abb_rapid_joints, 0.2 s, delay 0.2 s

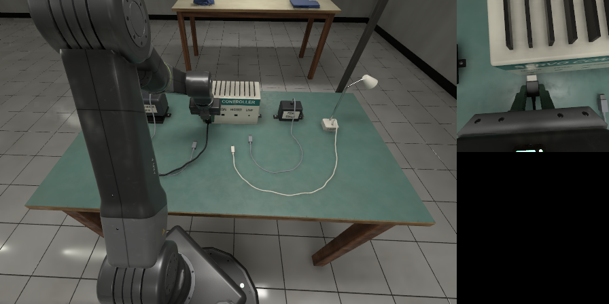R joints 51 36 89 0 33 0, 366 -481 884, 24 -29 -93, -78 -63 0, 25. Torso joints 383. Camera -118 -60 1421, 43 -48 -76, -75 -66 0
MoveAbsJ [50.9,36.3,88.6,-0.1,33.0,0.3], vmax, fine, tool0;
g_MoveTo 24.8;
Set_torso [383.1];

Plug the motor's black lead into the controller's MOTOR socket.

MoveAbsJ [51.1,36.6,88.1,0.2,33.2,-0.3], vmax, fine, tool0;
g_MoveTo 0.0;
